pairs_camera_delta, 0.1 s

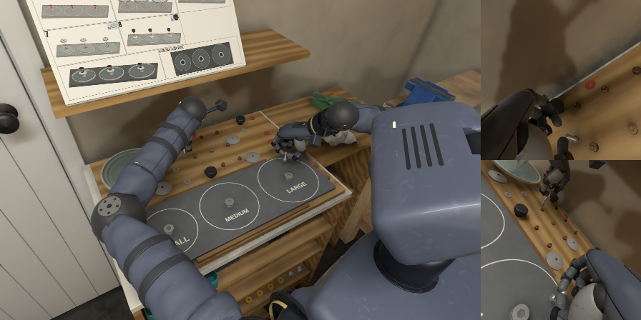R 131 -11 895, -10 70 71, -82 -46 33, 0, tips 18 37 106, 19 53 108, 6 44 66, -10 41 59, -21 41 54. L -179 -40 936, -5 73 68, 60 57 -57, 7, tips 18 -31 106, 18 -63 108, 6 -43 74, -10 -40 66, -21 -39 60. Base. Camera 671, 5 -73 -68

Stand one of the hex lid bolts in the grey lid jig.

R: position x=+9 y=+16 z=-32 rotation rx=+0.8 ry=-7.2 rz=-5.4 grip=+1 thumb thumb_x=+0 thumb_y=+4 thumb_z=-2 index index_x=+1 index_y=-4 index_z=-2 middle middle_x=+0 middle_y=+1 middle_z=-1 ring ring_x=+0 ring_y=+1 ring_z=-1 little little_x=+0 little_y=+1 little_z=-2 | L: position x=+0 y=+0 z=+0 grip=-1 thumb thumb_x=+0 thumb_y=+0 thumb_z=+0 index index_x=+0 index_y=+0 index_z=+0 middle middle_x=+0 middle_y=+0 middle_z=+0 ring ring_x=+0 ring_y=+0 ring_z=+0 little little_x=+0 little_y=+0 little_z=+0 | base forward=+0 left=+0 turn_left=+0.0
